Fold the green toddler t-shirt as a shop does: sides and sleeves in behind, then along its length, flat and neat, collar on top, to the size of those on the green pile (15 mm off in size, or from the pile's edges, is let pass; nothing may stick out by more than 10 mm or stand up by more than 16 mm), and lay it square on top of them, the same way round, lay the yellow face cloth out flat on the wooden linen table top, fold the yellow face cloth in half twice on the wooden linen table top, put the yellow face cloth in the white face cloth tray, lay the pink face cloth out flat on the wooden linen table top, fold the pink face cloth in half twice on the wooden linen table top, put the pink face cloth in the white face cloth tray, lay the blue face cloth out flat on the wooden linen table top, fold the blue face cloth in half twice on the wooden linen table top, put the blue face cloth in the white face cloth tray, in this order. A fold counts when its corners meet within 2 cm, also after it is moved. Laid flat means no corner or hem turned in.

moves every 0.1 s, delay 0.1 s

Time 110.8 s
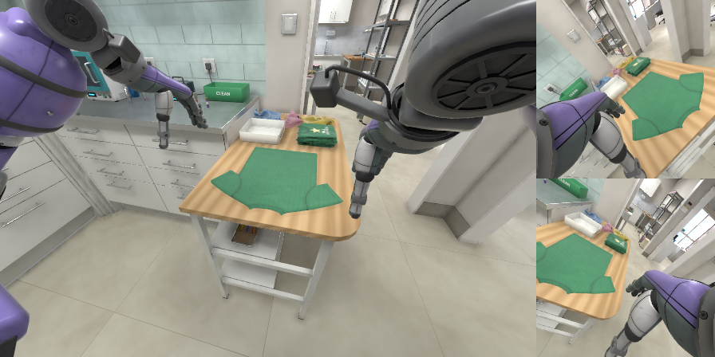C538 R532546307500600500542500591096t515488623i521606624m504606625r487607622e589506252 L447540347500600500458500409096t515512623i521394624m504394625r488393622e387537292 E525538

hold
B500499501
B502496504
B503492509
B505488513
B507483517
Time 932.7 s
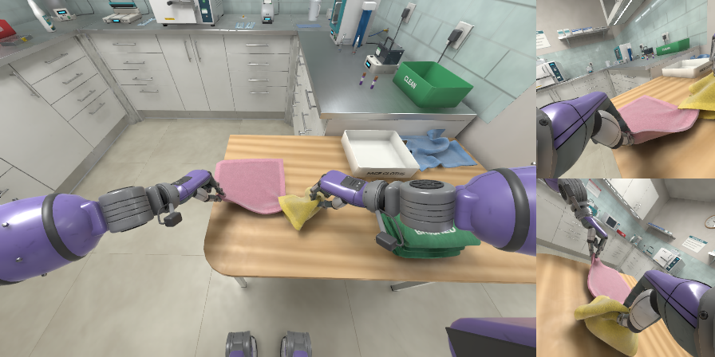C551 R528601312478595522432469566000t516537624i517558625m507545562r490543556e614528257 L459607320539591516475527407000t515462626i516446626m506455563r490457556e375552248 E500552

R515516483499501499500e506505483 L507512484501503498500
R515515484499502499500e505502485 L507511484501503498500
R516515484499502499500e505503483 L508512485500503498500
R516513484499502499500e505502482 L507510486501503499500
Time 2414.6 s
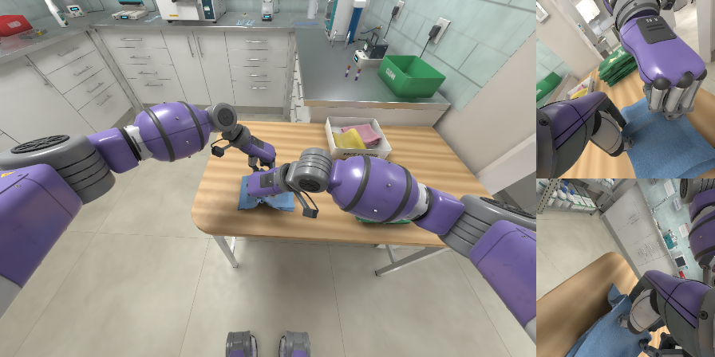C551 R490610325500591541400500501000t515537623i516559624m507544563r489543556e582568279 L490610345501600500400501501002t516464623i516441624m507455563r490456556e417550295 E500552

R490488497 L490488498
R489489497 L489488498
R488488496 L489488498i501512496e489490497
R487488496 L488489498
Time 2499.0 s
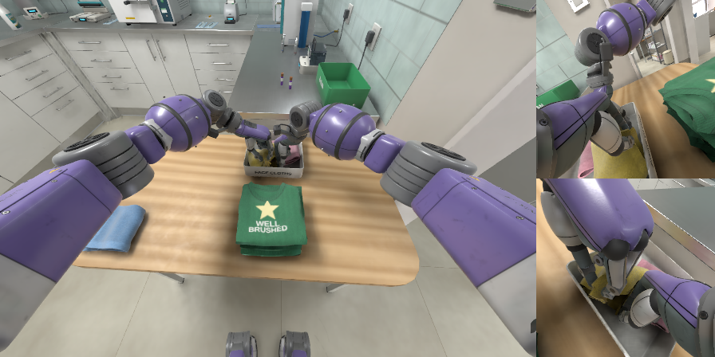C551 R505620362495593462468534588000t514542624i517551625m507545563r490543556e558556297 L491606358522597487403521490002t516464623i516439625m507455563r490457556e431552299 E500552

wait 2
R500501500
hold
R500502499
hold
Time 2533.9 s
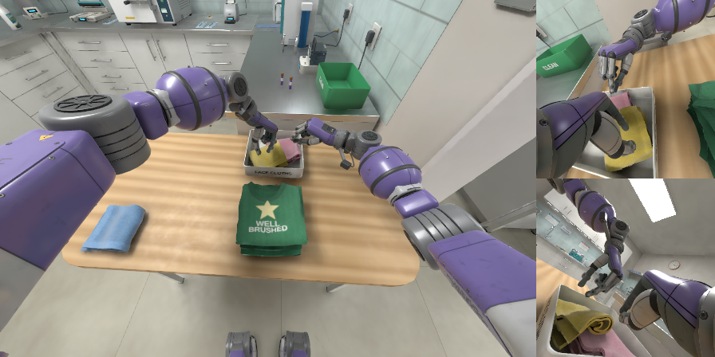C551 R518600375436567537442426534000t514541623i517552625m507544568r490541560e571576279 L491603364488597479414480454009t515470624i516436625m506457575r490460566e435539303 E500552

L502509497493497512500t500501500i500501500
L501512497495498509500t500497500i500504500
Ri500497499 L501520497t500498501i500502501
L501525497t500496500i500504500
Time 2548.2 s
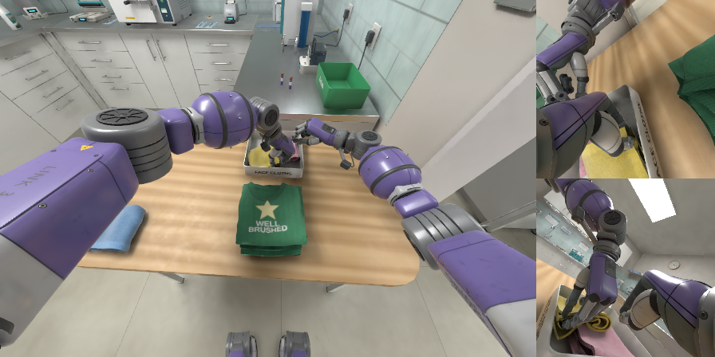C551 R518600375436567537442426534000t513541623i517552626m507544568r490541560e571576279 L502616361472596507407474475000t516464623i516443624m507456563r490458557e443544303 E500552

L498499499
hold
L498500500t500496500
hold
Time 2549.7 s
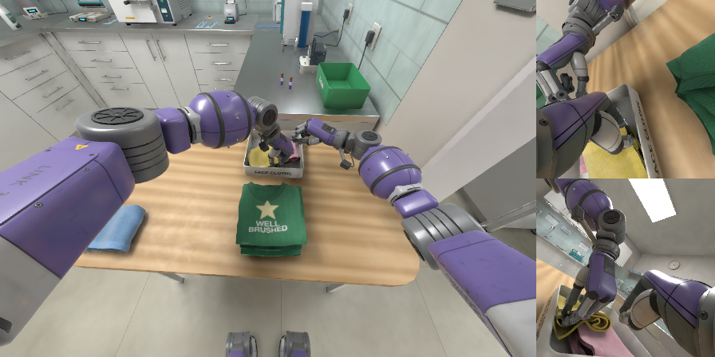C551 R518600375436567537442426534000t514541623i518552625m507544568r490541560e571576279 L501616360472596507407474475000t515462623i516444624m507455562r490457556e442544303 E500552

L498496500500500494500
L497495501500500493500
Ri500497499 L498495501500500493500
L498495501500500493500
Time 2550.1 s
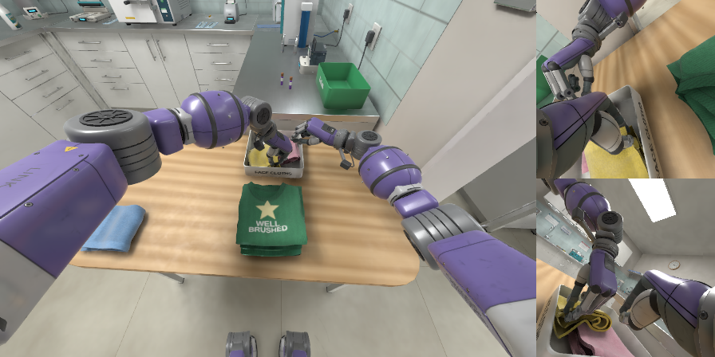C551 R518600375436567537442426534000t514541623i518552625m507544568r490541560e571576279 L500614361480598507405483475000t515462623i516444624m507455562r490457556e437544302 E500552

L498495500501500493500
L498494501501500494500
L498494500500500494500
L498494501500500493500
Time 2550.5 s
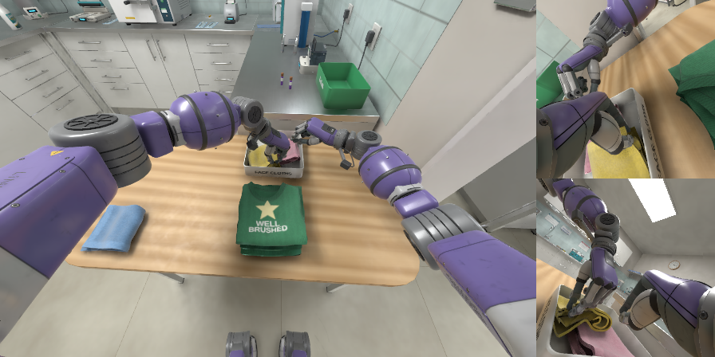C551 R518600375436567537442426534000t513541623i518552625m507544568r490541560e571576279 L500612361489599508404492475000t515462623i516444624m507455562r490457556e432546301 E500552

L498496501500500493500
L498495501500500493500
L498495500500500493500
L497495501500499493500
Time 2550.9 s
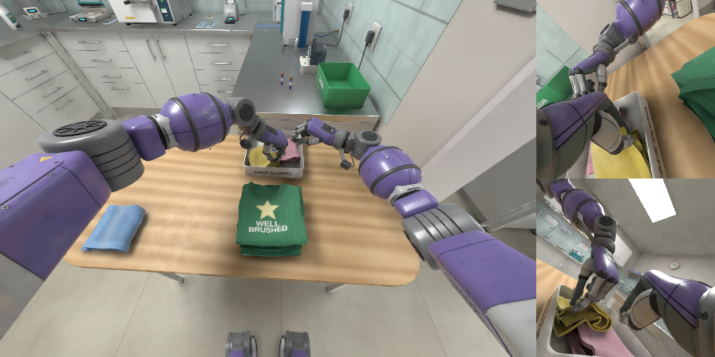C551 R518600375436567537442426534000t513541623i518552625m507544568r490541560e571576279 L499610361498600508403500475000t515462623i516444624m507455562r490457556e429547300 E500552

L498496500500500494500e491501497
L499497500500500496500
L500498500
hold
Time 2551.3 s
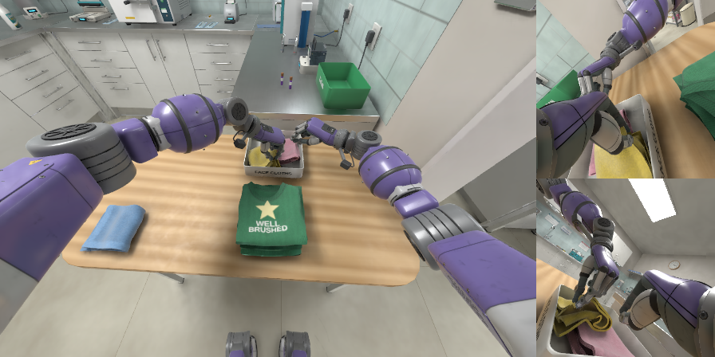C551 R518600374436567537442426534000t513541623i518552625m507544568r490541560e571576279 L499608361505600508404507475000t515461623i516444624m507455562r490457556e426548299 E500552

hold
R499500500498500498500 L499500500500500499500
R499499500496501495500 L498500500500500498500
R499499500494502493500 L497500500500500497500
R499499500493502491500 L497499501501500497500
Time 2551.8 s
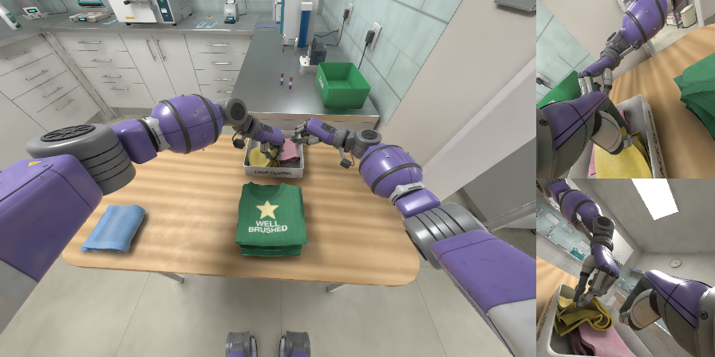C551 R518600374438570536440429536000t513541623i518552625m507544568r490541560e572576279 L499608361506599508404508474000t515461623i516444624m507455562r490457556e425548299 E500552

R499499500491502490500 L496499501500500497500
R497498499491502490500 L496499500500500497500
R497499498490502489500 L496499500500500496500
R496499498490502488500 L496499500500500496500
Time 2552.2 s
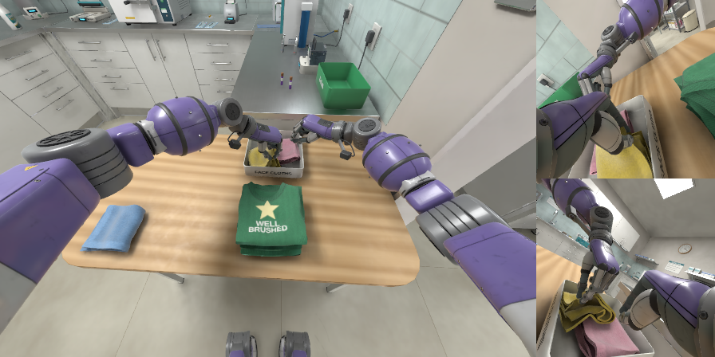C551 R517600374451583528432444547000t513541623i518552625m507544568r490541560e578569281 L497608361511599509404513475000t515461623i516444624m507455562r490457556e423550297 E500552

R496499498489503487500 L495499500500500496500
R496500497489503487500 L495499500500501496500
R495501496488503487500 L496499500500501495500
R494501495488503487500 L496499501500500495500
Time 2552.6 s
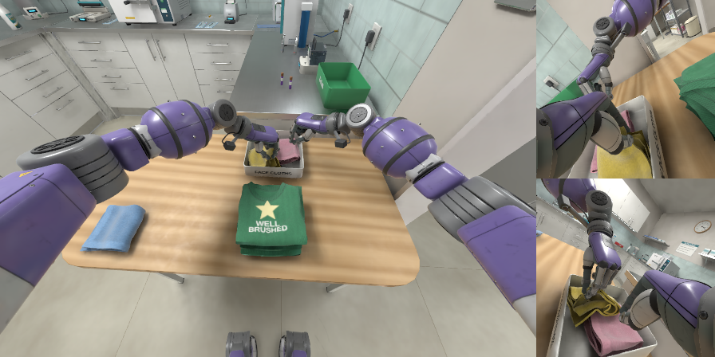C551 R517600373466592517426462555000t513541623i518552625m507544568r490541560e579563285 L496607362516598509405518475000t515461623i516444624m507455562r490457556e421552296 E500552

R494502495489503487500 L496500501500500495500
R494503494490502488500 L496499500500500496500
R491509489492502491500e495490507 L496499500500500496500
R490516486495501495500 L496499500500500496500
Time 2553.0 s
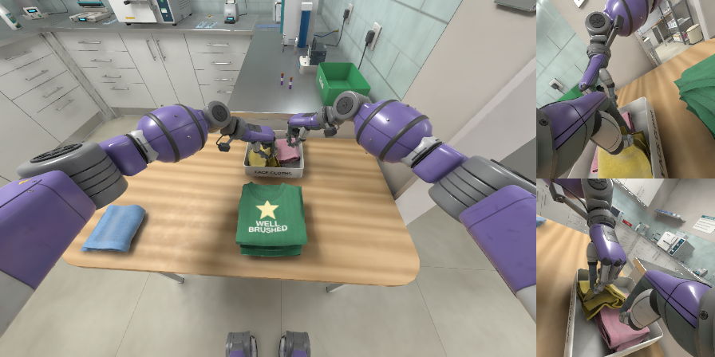C551 R515602370483598503423485562000t513541623i518552625m507544568r490541560e577556290 L495607362523597508406524475000t515461623i516444625m507455562r490457556e420554295 E500552

R489525486 L496500500500500496500
R488530488 L497499500500500497500
R490530492500500500500 L498499501500500497500
R493524497 L498500500
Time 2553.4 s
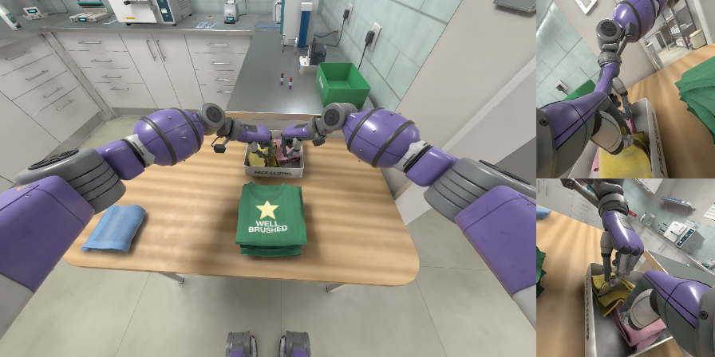C551 R511611365488599499423491564000t513541623i518552625m507544568r490541560e576559289 L493606362528596508408529475000t515461623i516444625m507455562r490457556e418556293 E500552

R498515499 L499500500
hold
R500500500
hold
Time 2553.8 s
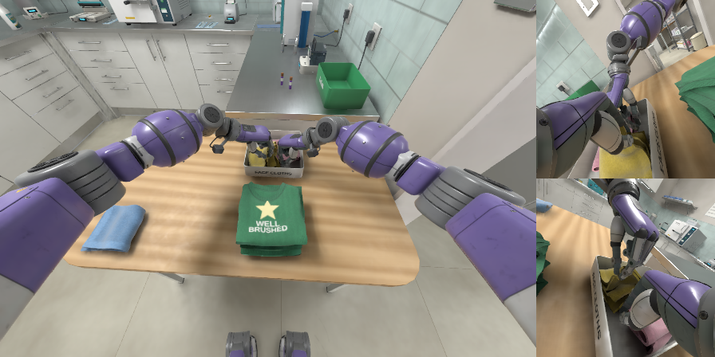C551 R509617364488599499424491564000t513541623i518552625m507544568r490541560e574562288 L493606362529595508408531475000t515461623i516444625m507455562r490457556e418557293 E500552

L499500500500500499500
R499498500501499501500 L498500500500501498500
R498495500502497502500 L497500500501501497500
R497494500503496503500 L497500500501500496500
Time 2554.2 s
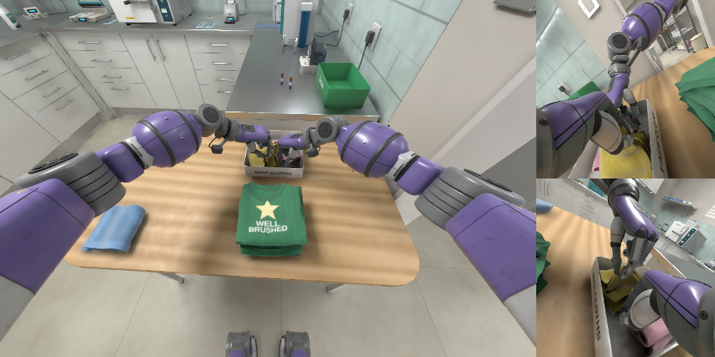C551 R509617364487599500423490563000t513541623i518552625m507544568r490541560e574562288 L492606362531595508408532476000t515461623i516444625m507455562r490457556e418557293 E500552

R497495500502496503500 L496500500501500495500
R497496500502496504500 L495500500501500495500
R497496500502496503500 L495499500501500495500
R496498499 L496500499501500496500
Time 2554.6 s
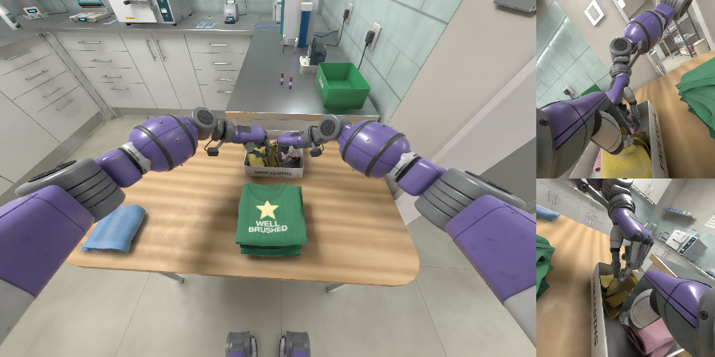C551 R507615364482598502420484558000t513541623i518552625m507544568r490541560e574563288 L491606362537592510411539477000t515461623i516444625m507455562r490457556e417559291 E500552

R494499499 L497499500501500496500
R493500499 L497499500501500496500
R494500500
R494500500
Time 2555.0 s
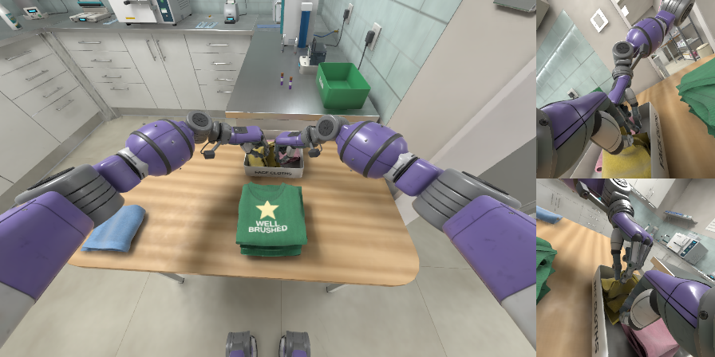C551 R505614363481598503419483557000t513541623i518552625m507544568r490541560e573563288 L490606362543590511413544477000t515461623i516444625m507455562r490457556e416562289 E500552

R494500500
R494500499t502506498i501495498m500500501
R494500499t502512496i501489496m499500500
R494500499t503515495i502486494m500500498r500501498
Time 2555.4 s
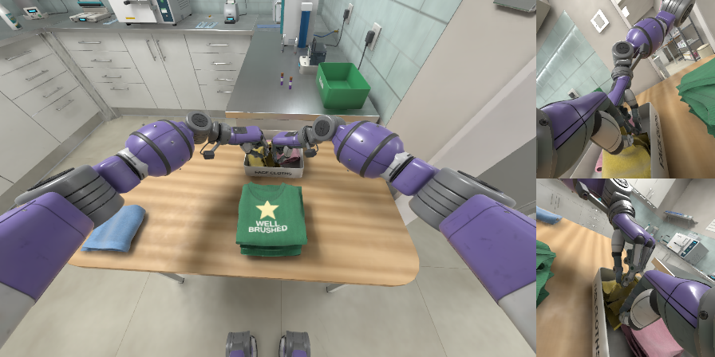C551 R503614363481598503419483557000t514542623i518552625m507544568r490541560e572563289 L490606362543590511413544477000t515461623i516444625m507455562r490457556e416562289 E500552

R496501500i502486494m500500497r500501497
R499503500t503514495i501486494m500500497
R501505500i499486494m500500497r500501498
R501505500m500501498r500501498
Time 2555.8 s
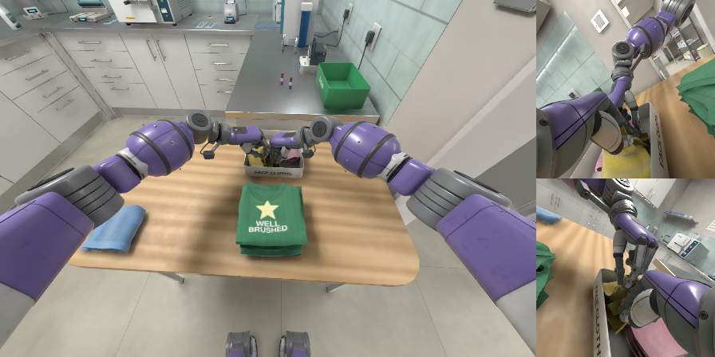C551 R501615363482598503419483557000t513544623i520551625m506544565r490542558e571564289 L490606362543590511413544477000t515461623i516444625m507455562r490457556e416562289 E500552

R500505500
R500504500
R500503500
hold
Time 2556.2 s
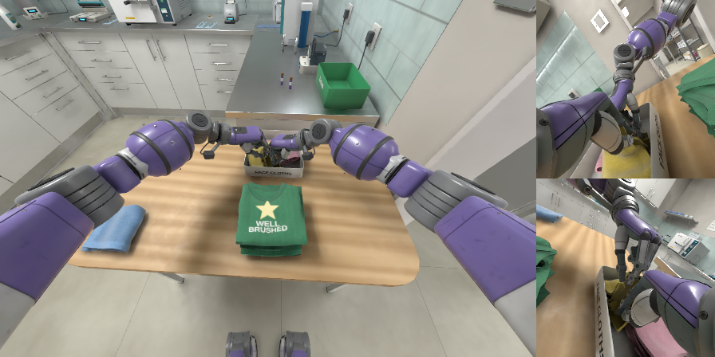C551 R501617363481598503419483557000t511548622i522547624m506545563r490543556e571564289 L490606362543590511413544477000t515461623i516444625m507455562r490457556e416562289 E500552

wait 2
R501500500t505508497
R502500500e503497501
R504500500
R504500500
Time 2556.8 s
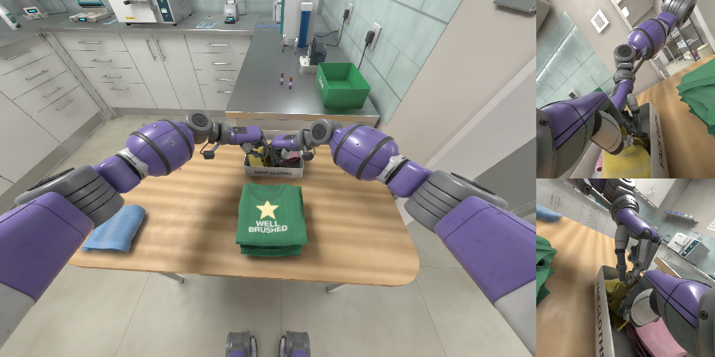C551 R502617363481598503419483557000t511549621i522546623m506545563r490543556e571564289 L490606362543590511413544477000t515461623i516444625m507455562r490457556e416562289 E500552

R503501500500500501500 L500500500
R503501500
R504501500
R504500500
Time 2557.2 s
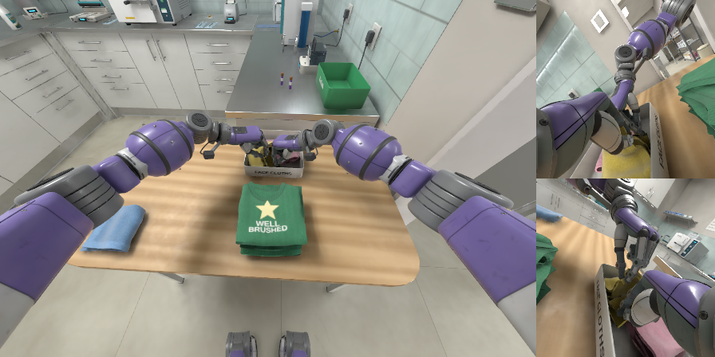C551 R503617363481598503420483557000t511549621i522546623m506545563r490543556e572564288 L490605362543590511413544477000t515461623i516444625m507455562r490457556e416562289 E500552

R504500500
R504500500
R504501500
R504501500
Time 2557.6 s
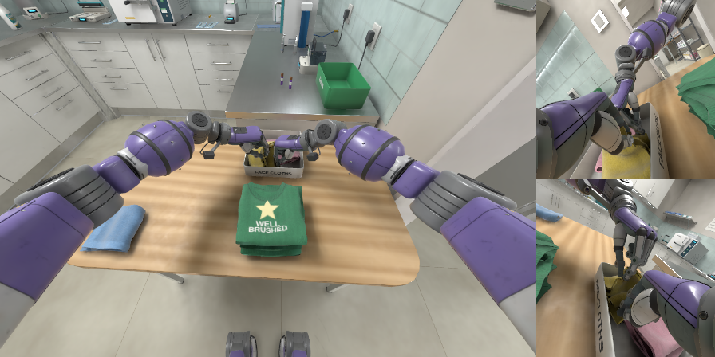C551 R505617363481598503420483557000t511549621i522546623m506545563r490543556e573564288 L490605362543590511413544477000t515461623i516444625m507455562r490457556e416562289 E500552

R504501500
R504500500
R503500500
hold
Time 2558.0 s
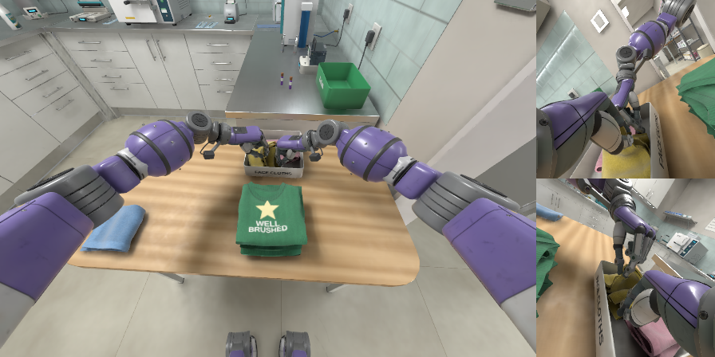C551 R506618363481598503420483557000t511549621i522546623m506545563r490543556e574564287 L490605362543590511413544477000t515461623i516444625m507455562r490457556e416562289 E500552

hold
hold
R501497500
R502494500t505504499i497495498m500501498r500501499
R503492501t504496502i495503501
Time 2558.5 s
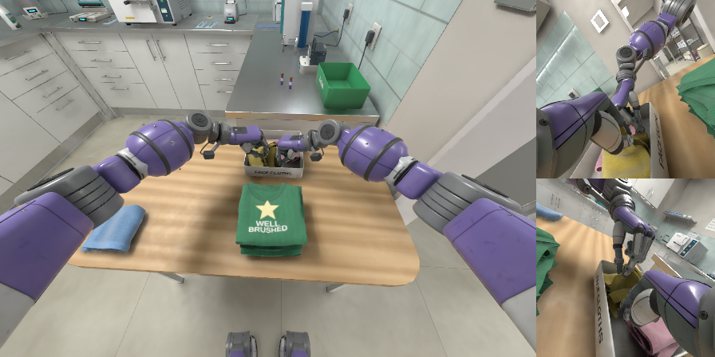C551 R507617363481598503420483557000t511549621i522546623m506545563r490543556e574564287 L490605362543590511413544477000t515461623i516444625m507455562r490457556e416562289 E500552

R504492501500499500500i497503501m500499501r500499501
R507488503t505497501m500498504r500498503
R511485505m500499505r500498504
R513484506
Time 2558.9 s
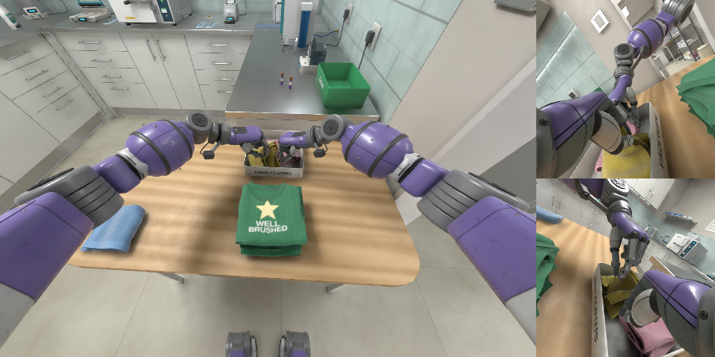C551 R509613364481598503419483556000t508546622i518548624m506544564r490542557e576562288 L490605362543590511413544477000t515461623i516444625m507455562r490457556e416562289 E500552

R513485506501501500500i501502501m500500502r500499502
R512486507504502502500t505498500
R511488508507504504500
R511491508509505505500m500500501
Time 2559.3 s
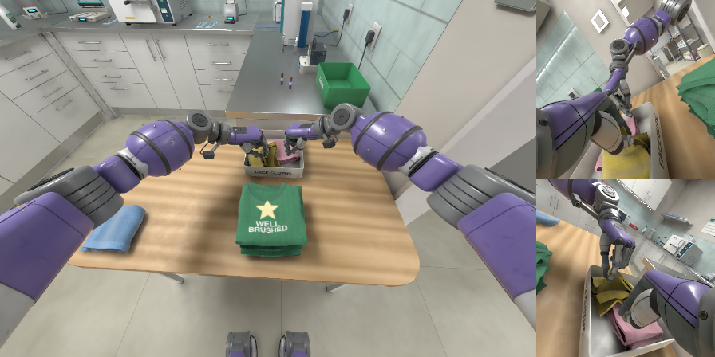C551 R514607367479598506421479557000t509546621i519548625m506544567r490541560e580560286 L490605362543590511413544477000t515461623i516444625m507455562r490457556e416562289 E500552

R511491508509505506500t504498501
R511491508509505506500r500500501
R510490508509505505500i501503501
R507494505506503503500
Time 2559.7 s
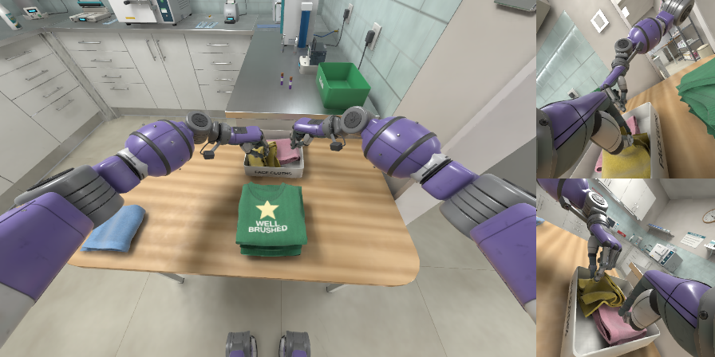C551 R519603371473594521427466559000t509545621i519548624m506544568r490541560e584562282 L490605362543590511413544477000t515461623i516444625m507455562r490457556e416562289 E500552

hold
Rt503498500
Ri500503501
hold
R496500499499496501500t503496501i500504501m500500502r500500501
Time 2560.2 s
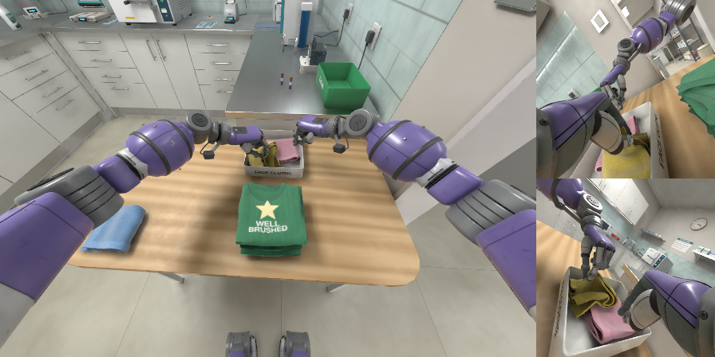C551 R520601372471593524429462559000t510545621i520548625m506544568r490541561e584563281 L490605362543590511413544477000t515461623i516444625m507455562r490457556e416562289 E500552

R492500498499492503500t502492502i499507502m500499504r500499503
R487501497499488504500t502489502i499511502m500500505r500499505
R484502496498485505500i499508501m500500504
R480503495498483505500t501492501i498508500
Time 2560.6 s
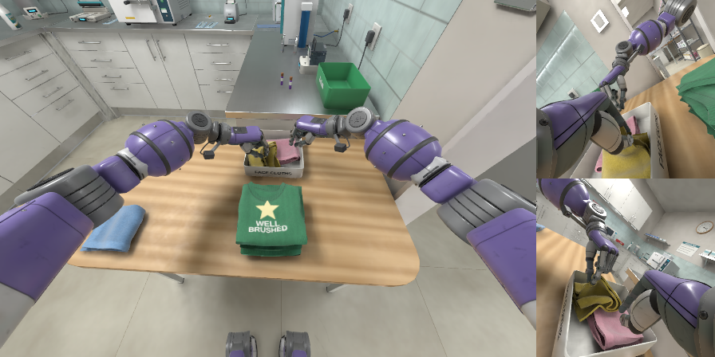C551 R517602371466592520425461553000t512537622i520556627m506543572r490540564e581564283 L490605362542590511413544477000t515461623i516444625m507455562r490457556e416562289 E500552

R478503494498483506500t501497501i498503499
R477507493498485505500t501496501i498504499
R478511492499489504500i498502499
R479519493499494502500
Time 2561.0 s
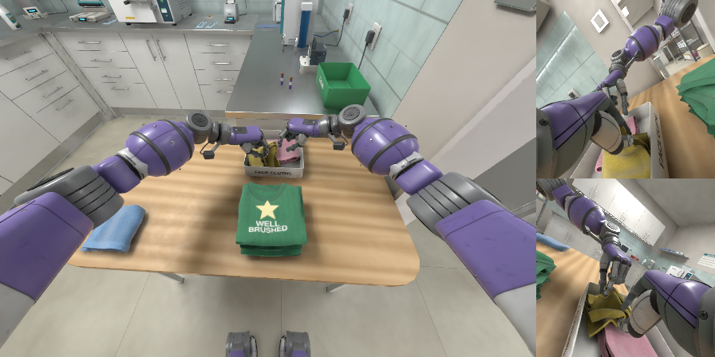C551 R507604368455589508417455534009t513530624i517564626m506544574r490540566e568566289 L490605362542590511413544477000t515461623i516444625m507455562r490457556e416562289 E500552

R482525493t501499500e486507501
R489519496t501500500
Ri499500500
hold
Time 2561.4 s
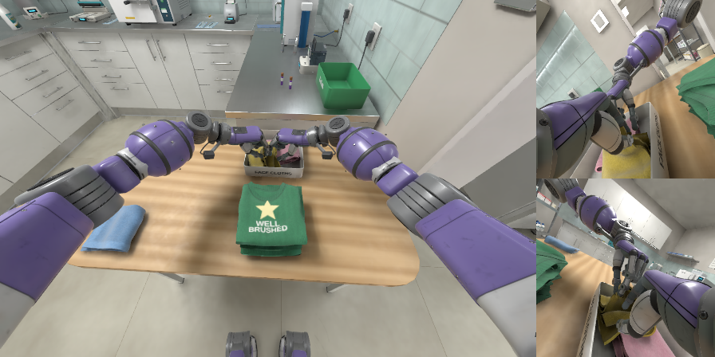C551 R500611365454588505417454531010t514529624i516564626m506544574r490540566e564568289 L490606362542590511413544477000t515461623i516444625m507455562r490457556e416562289 E500552

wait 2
R500500500
R500502500
R499505500
R498506500
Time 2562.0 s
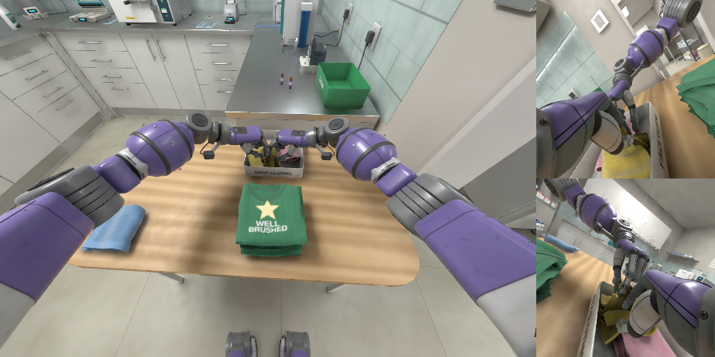C551 R500612365454589506417455531010t514529624i515565626m506544574r490540566e564568289 L490606362543590511413544477000t515461623i516444625m507455562r490457556e416562289 E500552

R498506500501500500500
R499506500
R499507500
R499506500
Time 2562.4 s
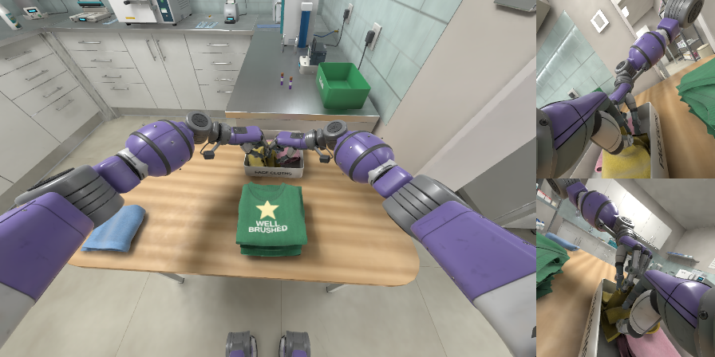C551 R500614365454588506417454531010t514529624i515565626m506544574r490540566e562569289 L490606362543590511413544477000t515461623i516444625m507455562r490457556e416562289 E500552

R499505500500499499500
hold
R500500500500500500500
R500500500
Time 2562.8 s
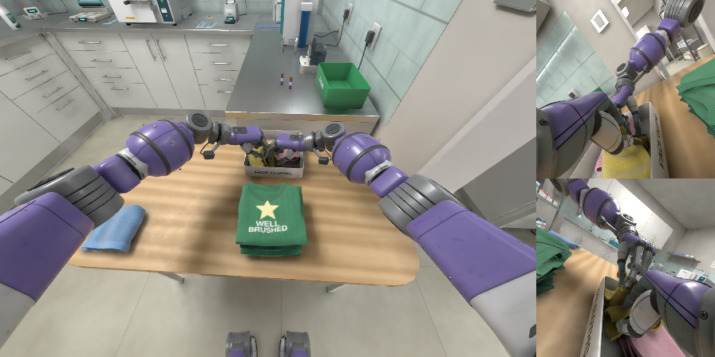C551 R499616365454589506416455530010t514529624i515565626m506544574r490540566e561569289 L490606362543590511413544477000t515461623i516444625m507455562r490457556e416562289 E500552

hold
hold
R500501500
hold
R500502500
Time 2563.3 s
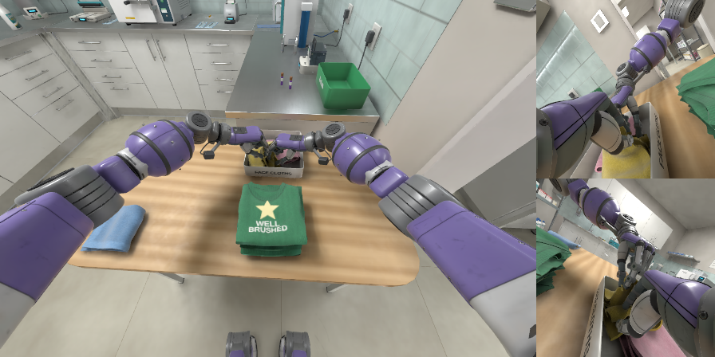C551 R500616365454589506416455531010t514529624i515565626m506544574r490540566e561569289 L490606362543590511413544477000t515461623i516444625m507455562r490457556e416562289 E500552

R500502499
R500502499
hold
hold
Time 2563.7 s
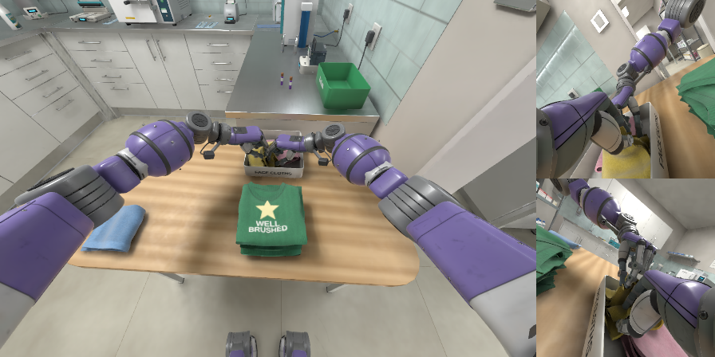C551 R500617365454589506416455531010t514529624i515565626m506544574r490540566e561569289 L490606362543590511413544477000t515461623i516444625m507455562r490457556e416562289 E500552

hold
Rt501500500i500498499
R499500501t501504499i501494498m500500499r500500499
R498499501t501508499i501491498m500500497r500500497
hold
R499499500m500500497r500500497
R499500501t500504499i500496499m500500497r500500497
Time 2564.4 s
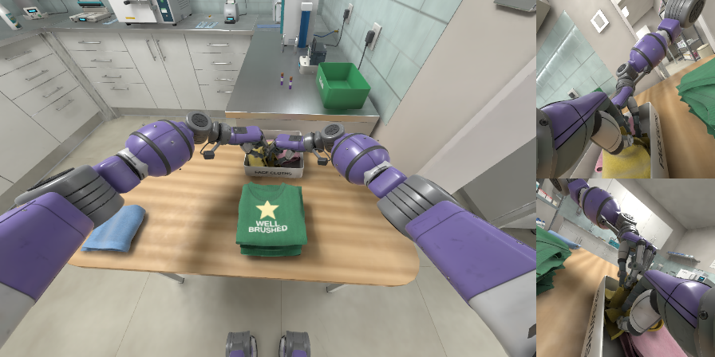C551 R499616365454589506416455531001t515535623i516557624m507544571r490540563e560569289 L490606362543590511413544477000t515461623i516444625m507455562r490457556e416562289 E500552

R499499501m500500497
R498499501i500496499m500500497r500501497
Rt500503499m500500497r500501497
R499500500m500500497
